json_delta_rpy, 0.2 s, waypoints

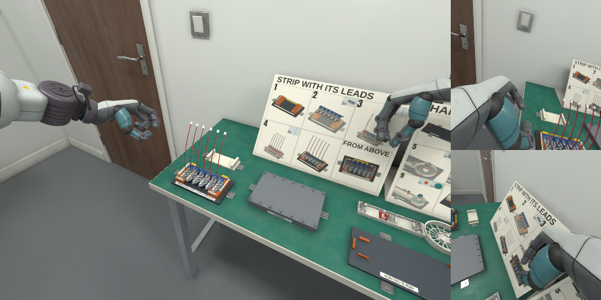R 764 -381 197, -24 20 -95, 94 31 -17, 15, tips 21 40 153, 30 75 154, 6 75 154. L 791 286 151, -4 -71 -70, -100 6 0, 15, tips 24 -33 133, 25 -84 135, 8 -54 93. Base. Camera 243 8 527, 79 8 -61, 10 -100 0

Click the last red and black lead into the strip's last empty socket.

{"done": true}
